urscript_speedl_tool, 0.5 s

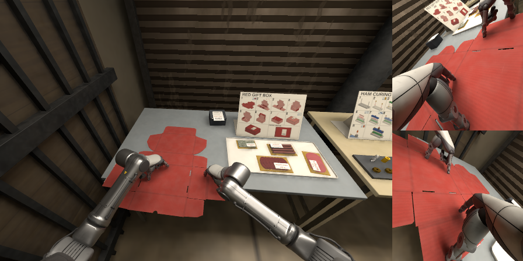R 82 713 404, -1 100 1, -59 -2 81, 71, tips 9 -11 132, 16 107 135, 7 47 80, -11 43 71. L -204 714 466, 0 100 0, -69 0 -73, 72, tips 9 8 133, 16 -113 134, 7 -47 80, -11 -43 71. Base. Head 5 41. Camera 728, 0 66 75, 100 0 0

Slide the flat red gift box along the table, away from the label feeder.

speedl(in_tool([0.000, 0.001, 0.001, 0.00, 0.00, 0.00]), a=5) # right
rq_move(117) # right
set_thumb([0.000, 0.000, 0.000]) # right
set_index([0.000, 0.000, 0.000]) # right
set_middle([0.000, 0.000, 0.000]) # right
set_ring([0.000, 0.000, 0.000]) # right
speedl(in_tool([-0.024, -0.016, -0.049, 0.00, 0.01, 0.03]), a=5) # left
rq_move(78) # left
set_thumb([-0.001, 0.005, 0.001]) # left
set_index([0.000, 0.000, 0.000]) # left
set_middle([0.000, 0.000, 0.000]) # left
set_ring([0.000, 0.000, 0.000]) # left
set_base([0.000, 0.000, 0.000])
set_head([0.00, 0.00])
